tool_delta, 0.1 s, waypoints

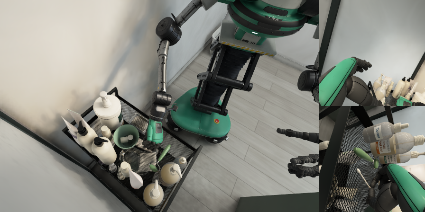R 7 658 219, -52 83 -21, 37 0 -93, 0, tips 17 38 107, 19 52 108, 7 44 66, -10 41 59, -21 40 53. L 388 367 133, -90 37 24, 37 33 87, 96, tips 15 12 123, 21 -106 124, 4 -106 125, -13 -107 122, -28 -104 102. Camera 1382, 9 84 54, 99 -10 0

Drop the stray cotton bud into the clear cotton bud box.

R481463478511495526500t500503499i500498498m500500500r500500500l500500500 L499500500
